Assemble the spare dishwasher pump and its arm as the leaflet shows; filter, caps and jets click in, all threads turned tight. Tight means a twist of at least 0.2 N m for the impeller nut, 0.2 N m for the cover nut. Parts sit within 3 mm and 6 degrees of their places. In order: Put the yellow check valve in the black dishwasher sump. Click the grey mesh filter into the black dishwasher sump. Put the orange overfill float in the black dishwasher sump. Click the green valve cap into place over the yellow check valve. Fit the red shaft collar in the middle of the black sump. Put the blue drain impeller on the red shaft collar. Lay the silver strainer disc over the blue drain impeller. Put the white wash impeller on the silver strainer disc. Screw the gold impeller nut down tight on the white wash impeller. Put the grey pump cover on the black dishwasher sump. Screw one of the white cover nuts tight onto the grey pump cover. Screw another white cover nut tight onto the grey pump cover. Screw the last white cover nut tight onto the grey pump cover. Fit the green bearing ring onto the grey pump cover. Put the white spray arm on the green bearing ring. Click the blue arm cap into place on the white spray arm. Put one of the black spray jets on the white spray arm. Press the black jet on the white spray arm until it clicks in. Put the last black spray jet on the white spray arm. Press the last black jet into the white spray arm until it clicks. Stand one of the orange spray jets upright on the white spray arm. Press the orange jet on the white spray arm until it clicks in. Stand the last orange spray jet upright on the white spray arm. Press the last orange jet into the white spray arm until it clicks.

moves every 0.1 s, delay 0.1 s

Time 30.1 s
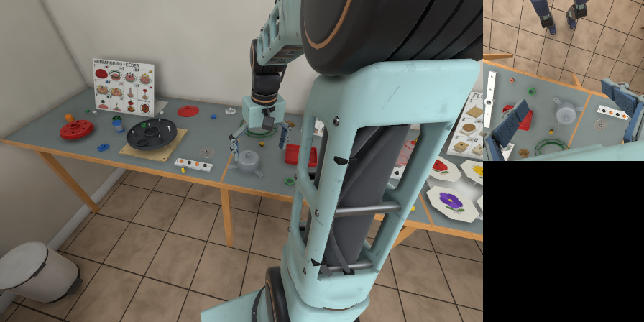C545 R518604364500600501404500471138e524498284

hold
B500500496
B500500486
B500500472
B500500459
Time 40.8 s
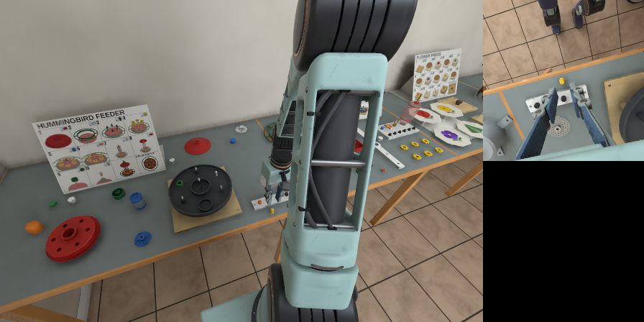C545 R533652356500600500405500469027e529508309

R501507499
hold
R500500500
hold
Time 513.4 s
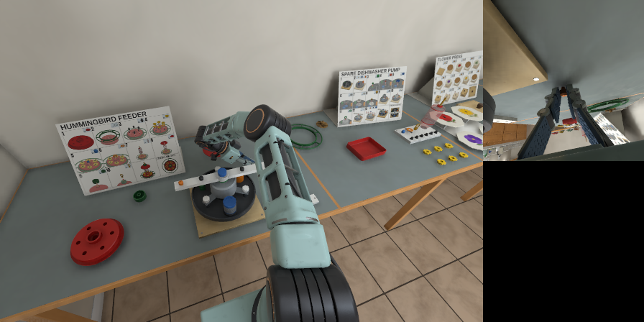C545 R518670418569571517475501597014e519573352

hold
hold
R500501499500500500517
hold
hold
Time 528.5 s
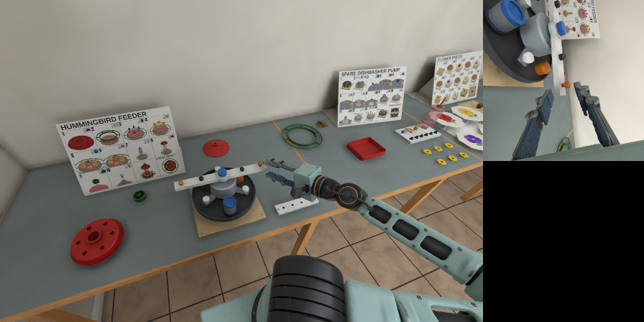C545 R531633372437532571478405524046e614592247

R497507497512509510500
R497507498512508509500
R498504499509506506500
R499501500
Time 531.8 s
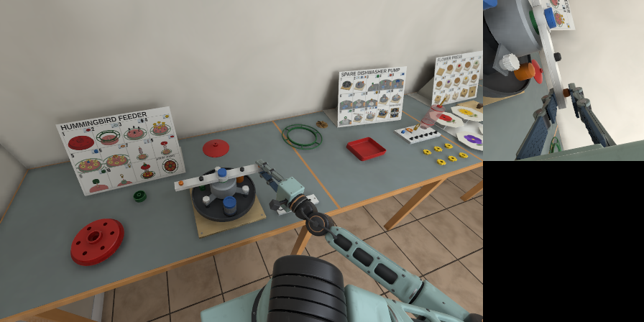C545 R523638379447504584498400503025e609618249

R499499503500497500500e492518494
R499500502e493514496
Re497506498
Re498503498
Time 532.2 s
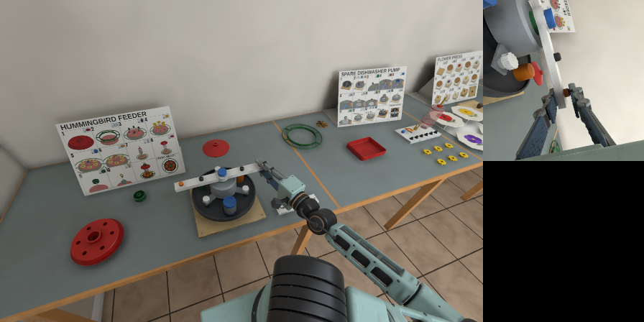C545 R523637380444504583497400503025e607622248

Re500500500
Re501499501
Re501499501
Re500499501
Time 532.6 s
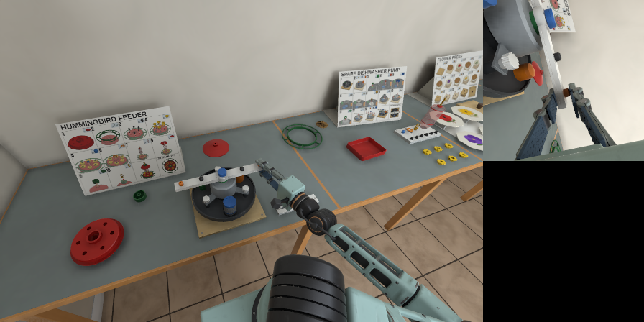C545 R523637380444503583498400503025e607623247

Re500499500
Re500499501
Re501499501
Re501499501
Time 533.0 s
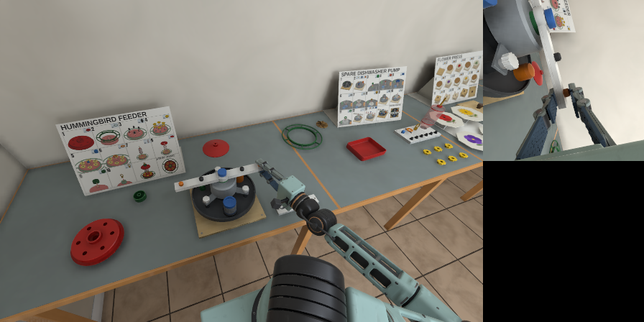C545 R523638380444503583498400503025e606624247

Re500500500
Re500500500
Re500499501
Re501499501
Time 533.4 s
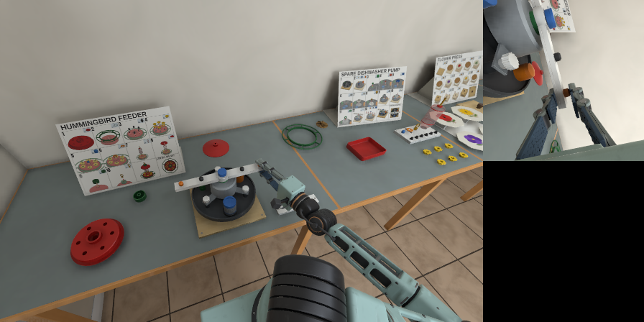C545 R523637380444503583498400503025e607624247

Re501499501
Re500500500
Re500500500
Re501499501
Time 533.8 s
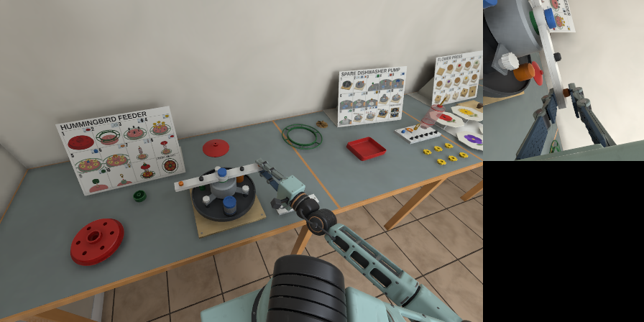C545 R523637380444503583498400503025e607624247

Re501499501
Re500499501
Re500499501
Re500499501
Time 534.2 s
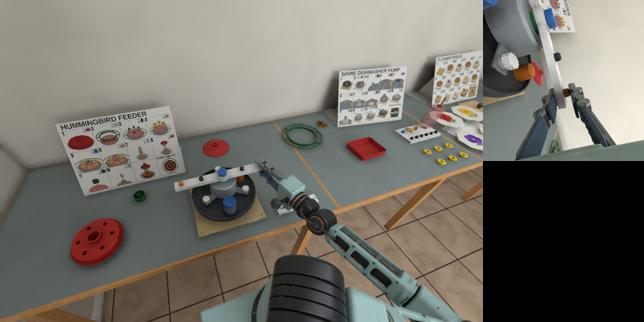C545 R523637380444503583498400503025e607623247

Re500500501
Re500500501
Re500500500
R500500500500500500521
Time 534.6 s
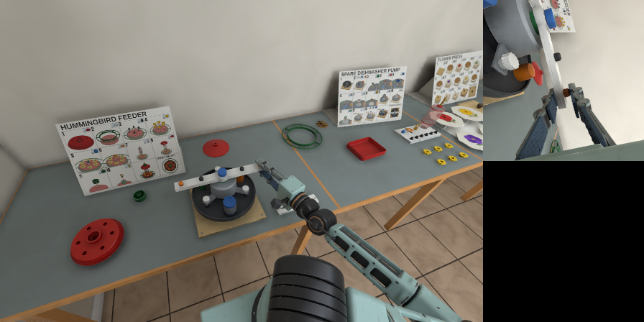C545 R523637380444503583498400503025e607623248

hold
hold
hold
R501500499
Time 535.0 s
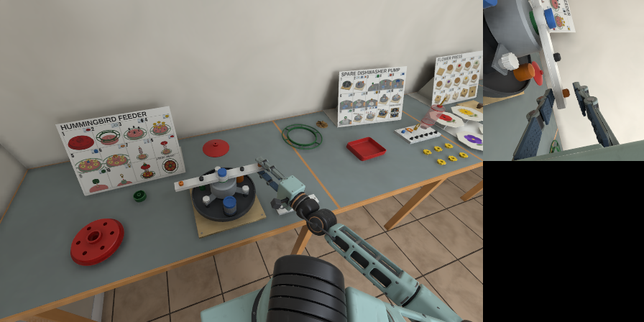C545 R523637380444503583498400503046e607623248

R505500493
R509500486499500500500
R512499481498500499500
R512496481496500498500
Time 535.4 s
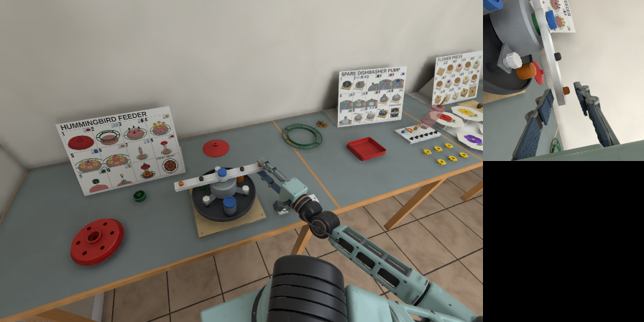C545 R525638377444504583498400503046e610614247

R507495489493500496500
R502493495491499494500e481539469
R501492498491499493500e479547479
R503492499489500491500e494516499
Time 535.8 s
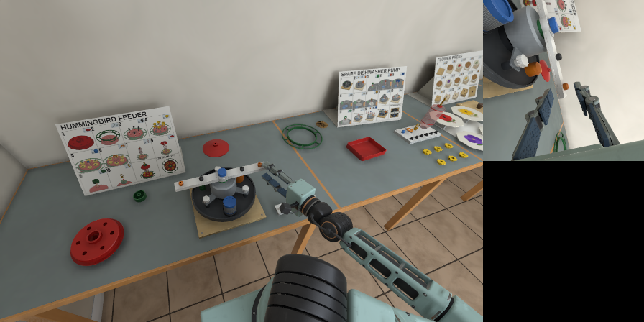C545 R528635371444515582492401513046e608614237

R503492500486500490500e512480517
R502491500485500489500e522452529
R500490500484500489500e522441536
R499489501485500489500e516440538
